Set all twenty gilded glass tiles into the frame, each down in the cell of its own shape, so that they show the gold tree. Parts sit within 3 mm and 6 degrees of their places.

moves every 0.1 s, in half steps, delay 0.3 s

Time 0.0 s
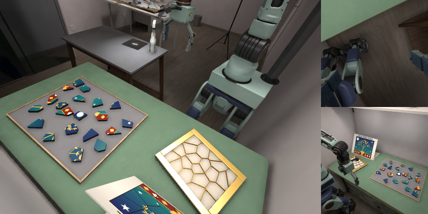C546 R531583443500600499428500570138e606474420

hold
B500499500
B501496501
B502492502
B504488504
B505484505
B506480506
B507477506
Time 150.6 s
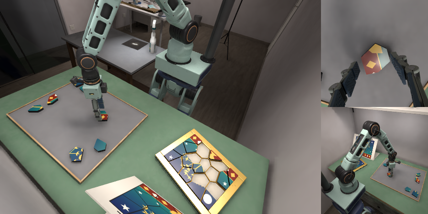C546 R443646378501600499490501600069e487503401

R500506500
R500504500
R500502500500500500487
hold
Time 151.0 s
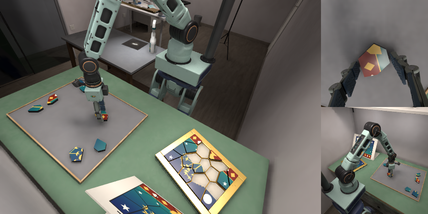C546 R444650378501600499490501600069e485505400

hold
hold
R500498500
R500492500
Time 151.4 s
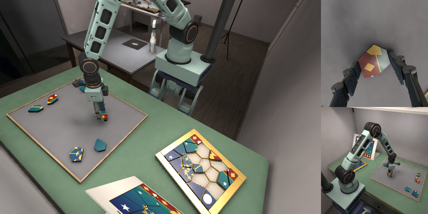C546 R443650378501600499490501600063e485506400

R501484498
R505472498500498500500
R515464496500492500500
R539460487500482500500
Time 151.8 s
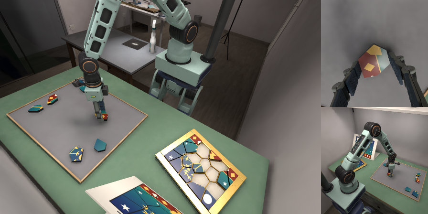C546 R443650378501600499491501600061e485505401

R563466478500470500500
R583478471500460500500
R596490466501452498500
R605498461500448500500
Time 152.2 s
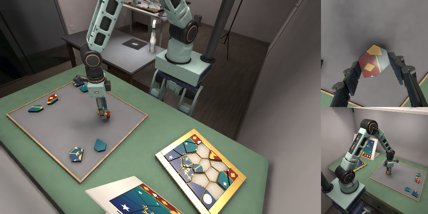C546 R449642376500600499481501598061e490500402

R604500463500448500500
R604500463501450498500
R602500462501450498500
R604500463500450500500
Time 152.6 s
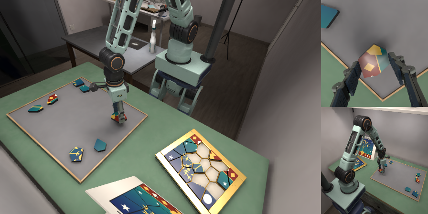C546 R470640369500600499447501585061e500494402

R606498464500448500500
R604498463500450500500
R604500463501450498500
R604502463501450498500
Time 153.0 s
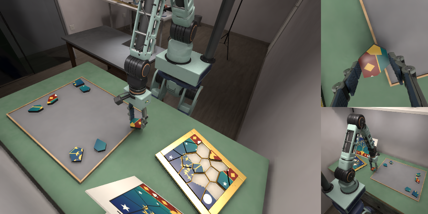C546 R493640361500600499419501558061e510492398

R602500462500450500500
R604500463500448500500
R603500465501450498500
R604500463499450497500
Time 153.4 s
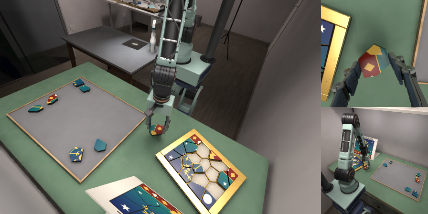C546 R516640353501600500403501524061e520491394

R604502463498448499500
R606506464498448499500
R605510461500450500500
R597514464500452500500
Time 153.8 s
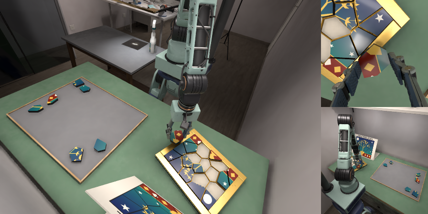C546 R535640347501600500400501490061e530493390

R586516470498458499500
R562512479499470497500
R540508485499480497500
R516504494
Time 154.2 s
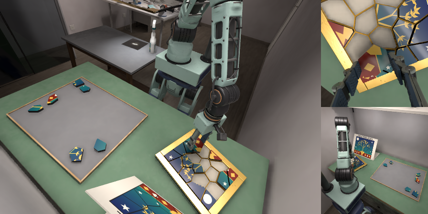C546 R560642338500600501413500450061e539499383

hold
hold
hold
hold
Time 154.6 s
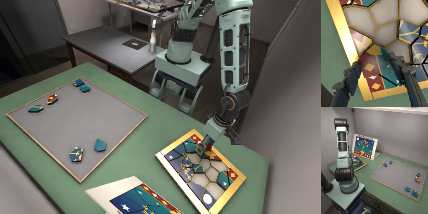C546 R567644336501600500420501440061e542502380

R500504500
R499508502500498500500
R499510502
R499510502
R500510500
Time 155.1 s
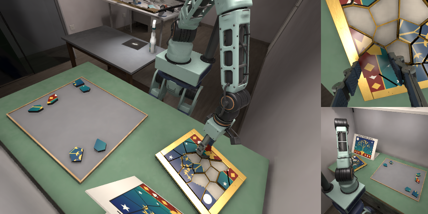C546 R567644336501600500420501440061e542502380

R500510500
R500508500
R500508500
R498506499
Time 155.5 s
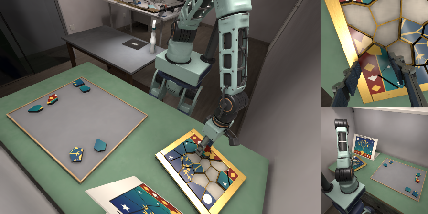C546 R567647336501600500421501439061e543503379

hold
R500500500
hold
hold
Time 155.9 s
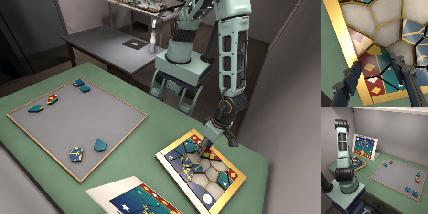C546 R567648336501600500421501439061e543505378

hold
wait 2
R500500500499500502515
R500500500499500502506
hold
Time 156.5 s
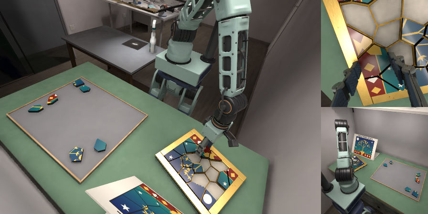C546 R567648336501600500421501439061e543504378

hold
R500498500
R500492500
R495484502500502500500
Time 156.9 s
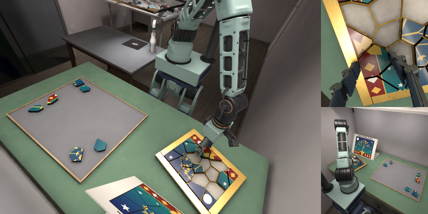C546 R567648336501600500421500439067e544504378

R483478503500504500500
R464474508500508500483
R439476514500516500500
R414482521499524502500
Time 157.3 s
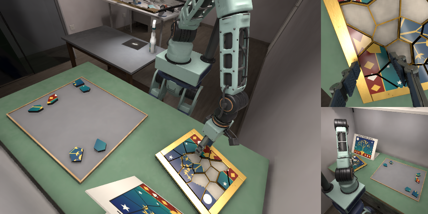C546 R567646336500600500420500439067e543503379

R399490525499528502500
R395496525499528502500
R390500525501528503500
R389500527501530503500
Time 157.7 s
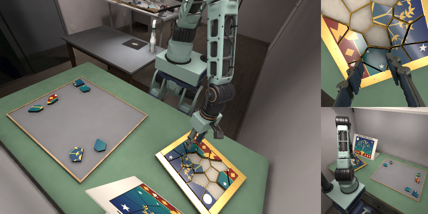C546 R554642339500600499414499449050e537498384

R389500527499530502500
R389500527497528503500
R392500526498528504500
R392500526498528504500
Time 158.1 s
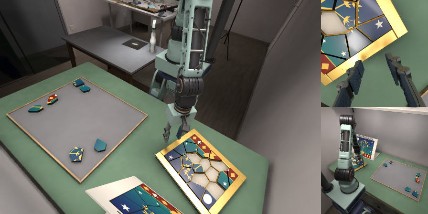C546 R531641344499600499405498469050e527495388

R393500524498528504500
R389500527497530501500
R392500526497530501500
R389500527498528504500
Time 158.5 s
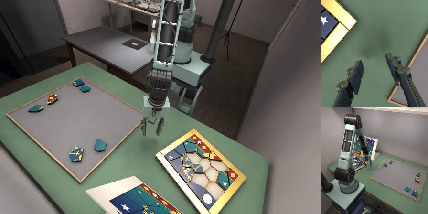C546 R507641350497600498401496490050e517494392

R392498526498528504500
R392500526497528503500
R390500525497528503500
R392500526497530503500
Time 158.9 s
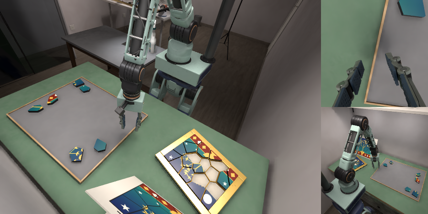C546 R480641356495600497401495515050e505495397

R394500527497530501500
R389498527497530501500
R389500527497528503500
R389500527497528503500
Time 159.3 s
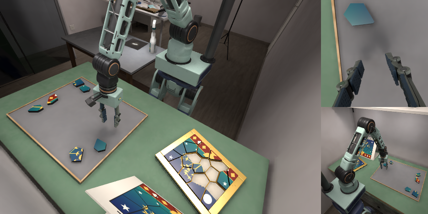C546 R457641362493600496407495537050e494498401

R394500527497528503500
R392498526497530503500
R390498525497530503500
R393500524497528503500
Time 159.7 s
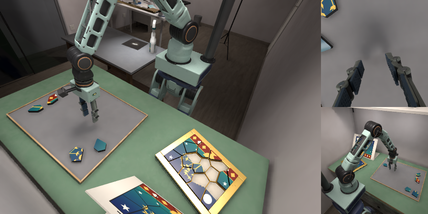C546 R435641367492600496416496554050e484503405

R392500526497528503500
R389500527495528502500
R392502526495528502500
R395504525497528503500
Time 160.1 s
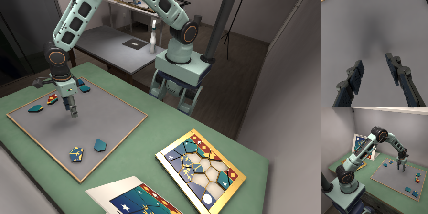C546 R409641373490599495432496573050e474511408

R393508524496528505500
R395512523494528504500
R402516522495526502500
R420516517497522503500
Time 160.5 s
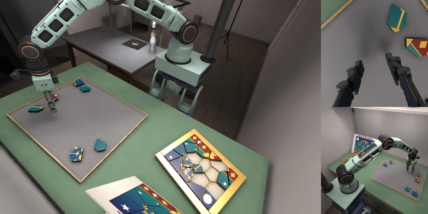C546 R385642378489599495449498586050e464525411

R442510511498514504500
R467504505498508504500
R486502502
hold
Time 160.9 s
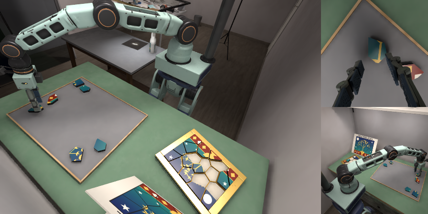C546 R366645383487599494465501594050e455546413

hold
hold
R499510497
R499518497
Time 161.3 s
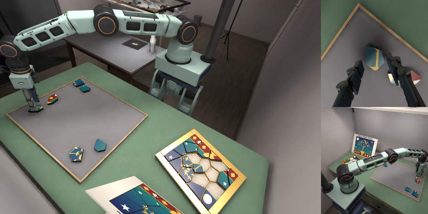C546 R363645384486599494468501595050e453553414

R499522497
R498516499
R498512499
R498508499
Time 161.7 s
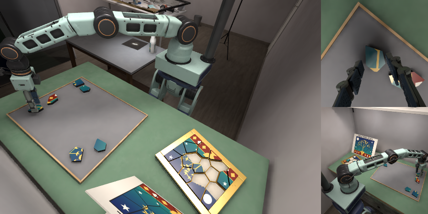C546 R363648383486599494468501595050e453555414

hold
hold
R500500500500500500487
hold
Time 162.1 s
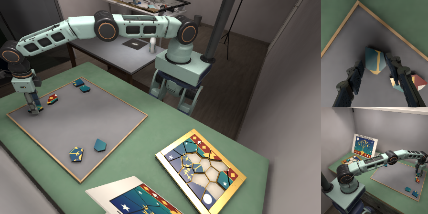C546 R362650383486599494468501595050e453558414

hold
hold
R500498500
R500492500
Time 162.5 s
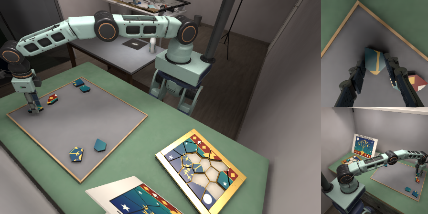C546 R362650383486599494468501595042e453558414

R500484500
R505472498
R515462496500498500500
R536458488500496500500
R560462483500494500500
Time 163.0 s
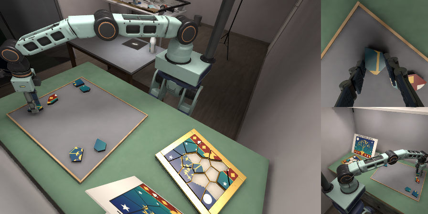C546 R362649383486599494468501595042e453557414

R585474477500492500500
R601488471501492498500
R605498470501492498500
R605502470501490498500
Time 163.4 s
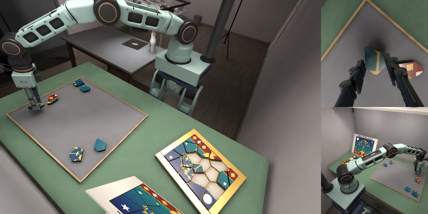C546 R370641381485599493465501594042e457539412

R603500470502490496500
R604500468500490496500
R604500468499492497500
R606502469501492498500
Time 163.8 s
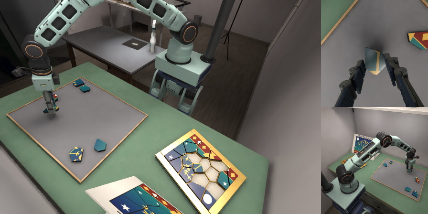C546 R389639375485599492460501591042e468519409

R604500468501490498500
R604500468501490498500
R602500469501490498500
R605502466501490498500
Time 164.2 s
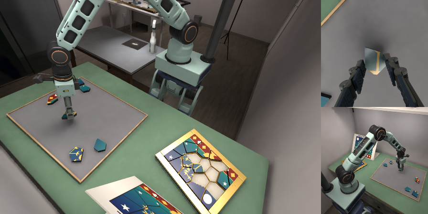C546 R412639368486599491453501588042e479508405

R605500466500490500500
R604500468500492500500
R604500468501492498500
R602500467501490498500
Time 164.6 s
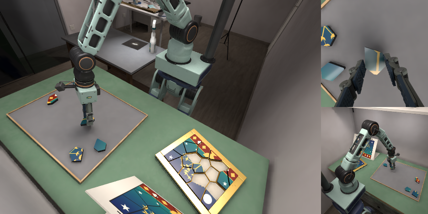C546 R435639361487599491447501585042e490501401

R607500467499490497500
R606500469498490499500
R604500468500490500500
R602500467501490498500
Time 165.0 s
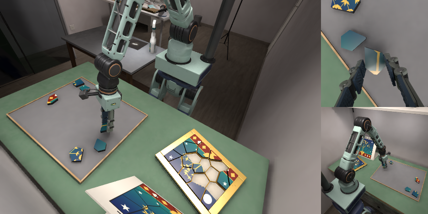C546 R458639354488599490441501581042e502497396

R604500468501490498500
R607500467501490498500
R606500469500492500500
R604500468500492500500
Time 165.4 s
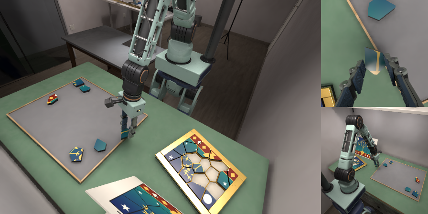C546 R484639347489599489434501576042e516494392

R604498468501490498500
R604498468501490498500
R604500468500490500500
R607502467500490500500
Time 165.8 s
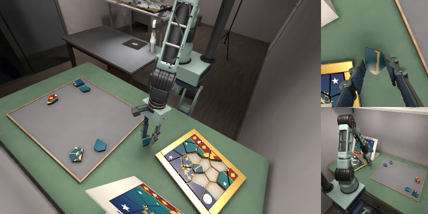C546 R507639340489599489430501571042e531494388

R602502467498490499500
R604502468499490497500
R606504469501490498500
R604510468500490500500
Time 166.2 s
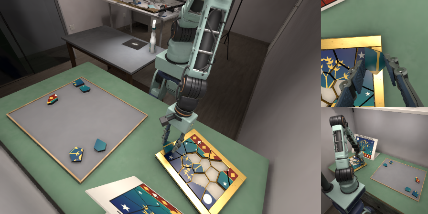C546 R529639333490599489424500566042e545496387

R599514470498490499500
R588516474498492499500
R564512480498494499500
R538508489
